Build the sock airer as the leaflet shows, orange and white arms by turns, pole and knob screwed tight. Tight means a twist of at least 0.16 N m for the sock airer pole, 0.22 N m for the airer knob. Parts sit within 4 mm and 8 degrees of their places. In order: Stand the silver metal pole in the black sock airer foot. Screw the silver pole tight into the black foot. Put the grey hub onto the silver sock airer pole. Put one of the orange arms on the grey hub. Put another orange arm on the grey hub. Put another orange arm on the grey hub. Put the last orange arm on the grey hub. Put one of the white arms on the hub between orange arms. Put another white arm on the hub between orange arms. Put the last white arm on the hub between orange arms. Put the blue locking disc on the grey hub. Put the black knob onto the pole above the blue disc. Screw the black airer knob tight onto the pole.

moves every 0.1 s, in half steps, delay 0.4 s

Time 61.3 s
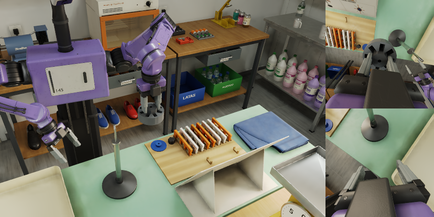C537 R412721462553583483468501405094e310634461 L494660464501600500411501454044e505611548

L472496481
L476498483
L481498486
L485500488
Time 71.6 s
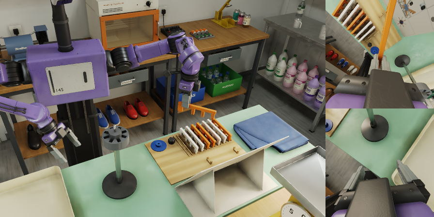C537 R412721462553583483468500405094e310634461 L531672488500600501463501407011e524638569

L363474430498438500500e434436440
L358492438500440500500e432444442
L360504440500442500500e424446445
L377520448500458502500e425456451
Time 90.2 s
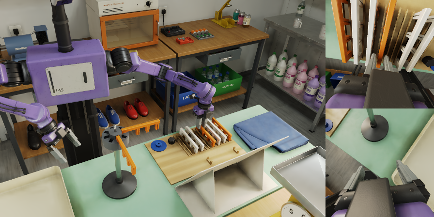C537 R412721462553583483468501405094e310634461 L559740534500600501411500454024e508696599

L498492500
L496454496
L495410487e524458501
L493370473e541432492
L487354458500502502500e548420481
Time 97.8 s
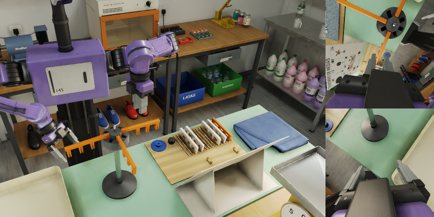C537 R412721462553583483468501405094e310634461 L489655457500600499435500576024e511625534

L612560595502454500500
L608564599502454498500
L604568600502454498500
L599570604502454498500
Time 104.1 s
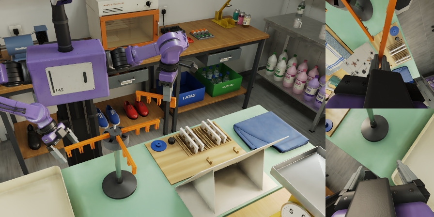C537 R412721462553583483468501405094e310634461 L507654473501600500533499594011e520631551

L363522463500554502500
L385530467
L418538475
L444538482498500502500
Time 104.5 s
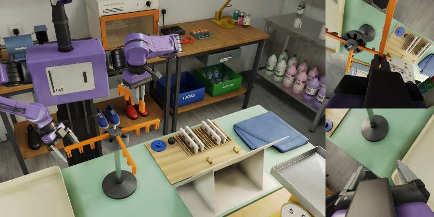C537 R412721462553583483468501405094e310634461 L480653465501600501579499561011e514628537

L467538488
L481534492
L491522495
hold
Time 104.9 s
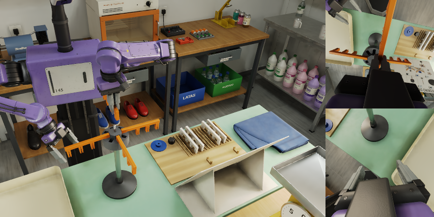C537 R412721462553583483468501405094e310634461 L460658460501600501589499546011e507629525

hold
hold
hold
hold
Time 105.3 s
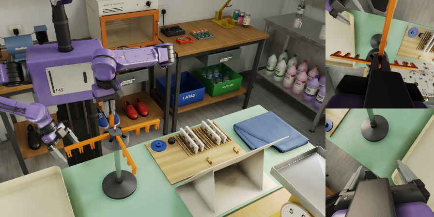C537 R412721462553583483468501405094e310634461 L457664458500600500589500546011e506631522

hold
L500506500
L498512502
L498520502
L498524502e507520495
L500522500
L500518500
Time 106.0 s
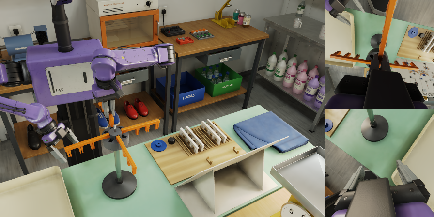C537 R412721462553583483468501405094e310634461 L457664458500600500589500547011e507632522

L500514500
L500512500
hold
hold
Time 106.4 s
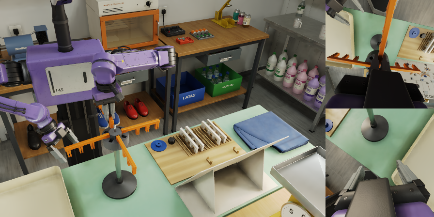C537 R412721462553583483468501405094e310634461 L456668459500600500589500546011e508635521

hold
L500516502
L500530502
L500538502
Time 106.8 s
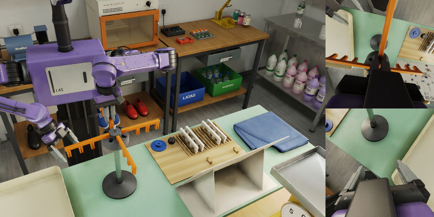C537 R412721462553583483468501405094e310634461 L457670458500600500589500547011e508636521

L500530500
L500518500
L500508500500500500515
L500502500500500500513
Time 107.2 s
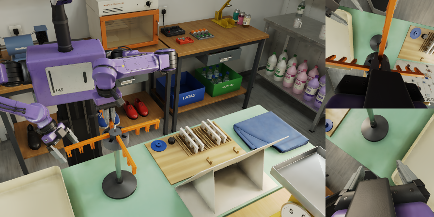C537 R412721462553583483468501405094e310634461 L457673459500600500588500547011e509637521

hold
hold
L502492500
L510456503
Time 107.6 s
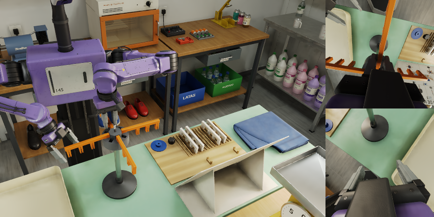C537 R412721462553583483468501405094e310634461 L457677459500600500589500547025e510639521

L525416507500498500500e494458517
L559394511500492500500e502452534
L593400514500480500500e511456549
L627432516500446500500e523466563
L647468518500410500500e530480572
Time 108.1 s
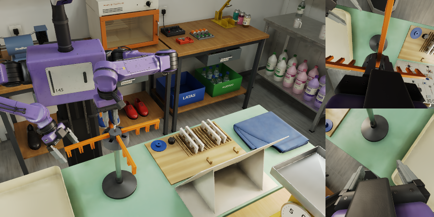C537 R412721462553583483468501405094e310634461 L458673459500600500588500547024e509638522

L654506525502386500500e538498577
L651532537502378498500e539512581
L639552554502376498500e543526587
L623568570500376498500
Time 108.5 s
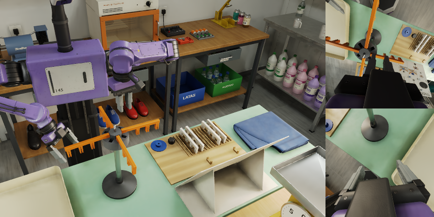C537 R412721462553583483468501405094e310634461 L471658460500600500582500557024e511630529

L607580584500376498500
L594590593500378498500
L579594599502378498500
L569598604502378500500
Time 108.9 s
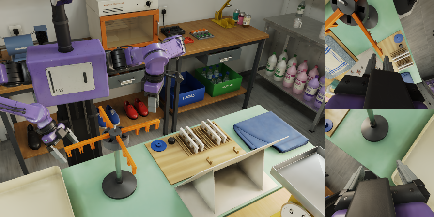C537 R412721462553583483468501405094e310634461 L500663468499600500515500599024e518631543

L559602607502378500500
L554604609502378500500
L551608606502378498500
L549612604502378498500e473608598
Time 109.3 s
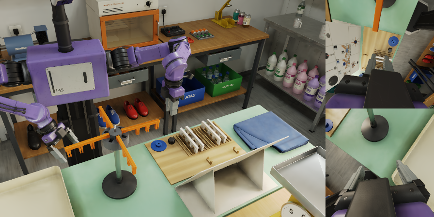C537 R412721462553583483468501405094e310634461 L516676482500600499451500587024e525641563

L545618598502378498500e462594592
L542618591502384500500e452582585
L534612574502414500500
L524600557502450500500
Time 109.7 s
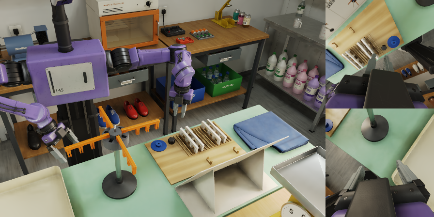C537 R412721462553583483468501405094e310634461 L527697503500600499402500520024e525659582

L516584538
L509568523
L505550511500500498500
L504538504
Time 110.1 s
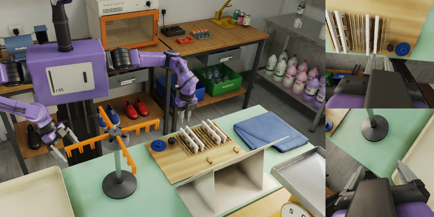C537 R412720462553583483468501405094e310634461 L534717517499600500409499458024e518675598

L502522502
hold
hold
hold
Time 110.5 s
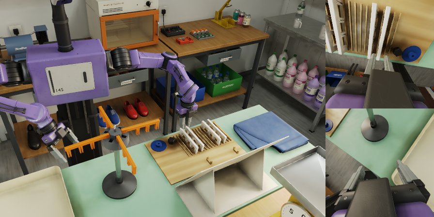C537 R412721462553583483468501405094e310634461 L536729522500600500411500454024e514680602

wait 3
L500520500
L500540502e496512500
L500552502e494516501
L500544500e494518499
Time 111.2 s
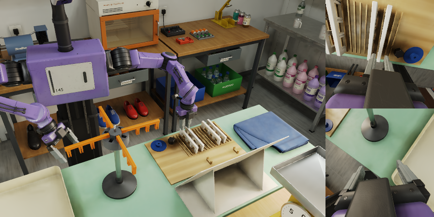C537 R412721462553583483468501405094e310634461 L536731522500600500411500454024e513681602

L498528500e498506500
L498512500500500500476e498506500
Le500500502
hold
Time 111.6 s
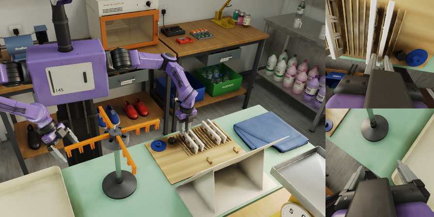C537 R412721462553583483468501405094e310634461 L536738522500600500411500454024e513682602

hold
L500492498
L500456496
L501414490
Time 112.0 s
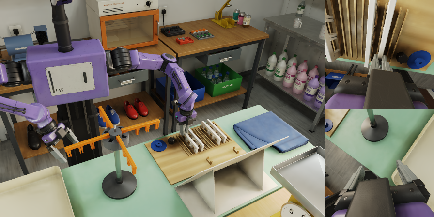C537 R412721462553583483468501405094e310634461 L536740522500600501411500454011e513684602

L500376480
L500360468500498500500
L501354454500490500500
L504354444500482500500
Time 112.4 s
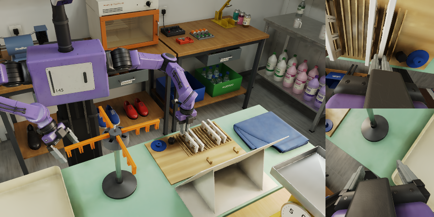C537 R412721462553583483468501405094e310634461 L536736522500600500411500454011e513683602

L503358434500474500500
L504362426500472500500
L501368416500472500500
L500372409500472500500
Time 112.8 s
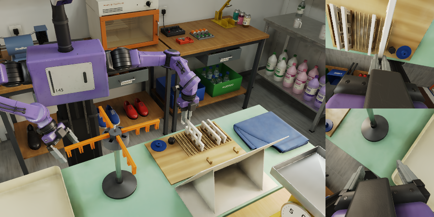C537 R412721462553583483468501405094e310634461 L537712516500600500413500451011e518674598

L493376405500472500500
L481382403500470500500
L463390399498472500500
L447400398498472500500
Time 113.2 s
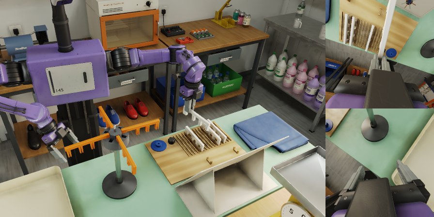C537 R412721462553583483468500405094e310634461 L537688503500600500423500437011e525660584

L427414397498472498500
L411428399498472498500
L394446404498472500500
L381462408498472500500
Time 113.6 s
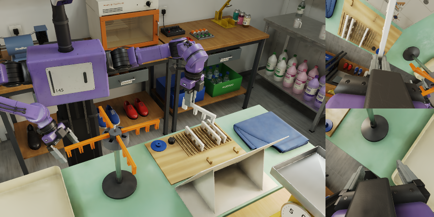C537 R412721462553583483468500405094e310634461 L534670487500600501433501425011e525643565

L375476414498470500500e446452424
L370488419498472500500e444462423
L370500421498472502500e444472423
L374512424500474502500e440476427
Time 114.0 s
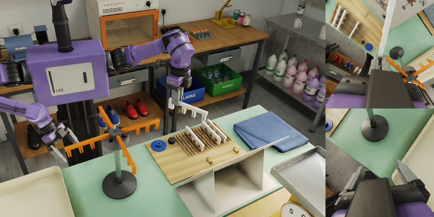C537 R412721462553583483468500405094e310634461 L520656470500600501447501415011e518628549

L391524432500482502500e447488434
L412534444e458500445
L438542461498498500500e476510461
L461544473
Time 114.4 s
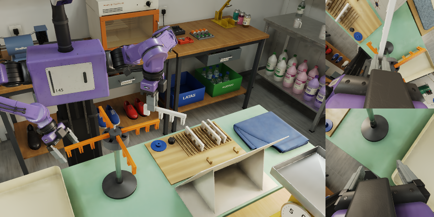C537 R412721462553583483468500405094e310634461 L494653453500600501465501406011e507620535

L477542485
L489534491
L494522495
hold
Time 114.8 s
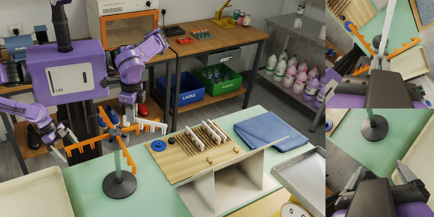C537 R412721462553583483468501405094e310634461 L478658444500600501471501404011e498618524

L500502500
hold
hold
hold
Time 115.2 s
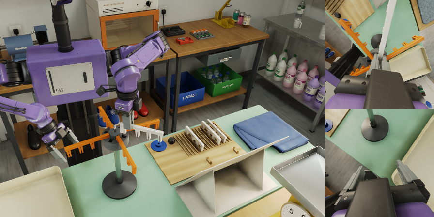C537 R412721462553583483468501405094e310634461 L476664442500600500471500404011e498620522

hold
L500504502
L500510502
L500518502
L500524502
L500522500
L500518500
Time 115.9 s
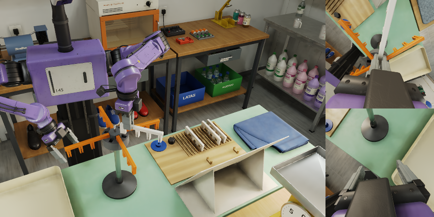C537 R412721462553583483468501405094e310634461 L476664442500600500471500404011e498620522

L500512500
L500512500
hold
hold
